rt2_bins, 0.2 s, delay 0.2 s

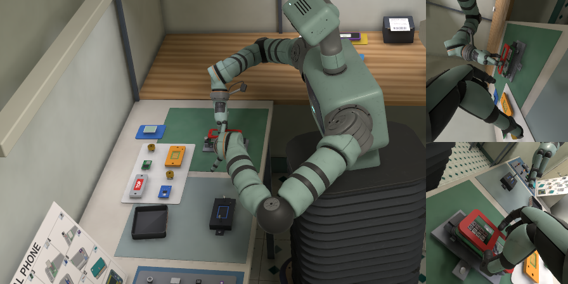R 380 -195 877, -1 -1 -100, 26 96 -1, 27, tips 14 12 94, 14 65 93, 5 38 53. L 426 -2 933, 43 -30 -85, 30 94 -18, 60, tips 13 11 103, 13 -88 104, 5 -37 62. Base. Camera 499 1518 2096, -4 -81 -59, -99 11 -9

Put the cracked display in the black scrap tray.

0 126 124 136 128 126 128 217 128 125 129 127 131 129 128 128 128 127 118 127 132 135 128 84 128 124 129 127 134 129 128 128 128 128 128 128
